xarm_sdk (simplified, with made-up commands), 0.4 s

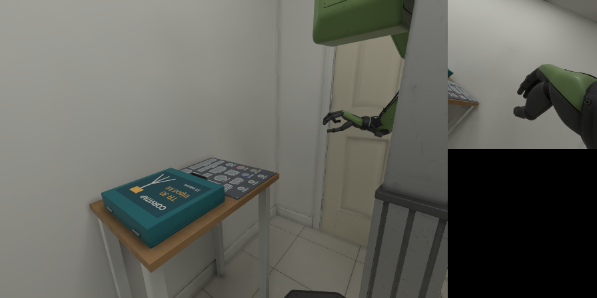R 289 -416 972, 79 39 -47, 36 33 87, 28, tips 15 25 125, 23 68 126, 6 68 125, -10 40 66. Base. Camera -158 564 1159, 76 -59 -27, -62 -78 -6
arm.set_servo_cartesian([288.8, -416.2, 971.8, 118.5, 7.1, 120.1])
arm.set_gripper_position(247)
arm.move_thumb(15.1, 25.2, 124.5)
arm.move_index(23.3, 68.0, 125.8)
arm.move_middle(6.0, 68.2, 125.4)
arm.move_ring(-9.9, 40.3, 65.9)
base.move(0.0, 0.0, 0.0)

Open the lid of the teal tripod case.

arm.set_servo_cartesian([288.8, -415.5, 972.0, 118.5, 7.2, 120.1])
arm.set_gripper_position(249)
arm.move_thumb(14.7, 25.7, 124.9)
arm.move_index(23.3, 68.2, 125.8)
arm.move_middle(6.0, 68.4, 125.5)
arm.move_ring(-9.9, 40.3, 66.0)
base.move(0.0, 0.0, 13.1)
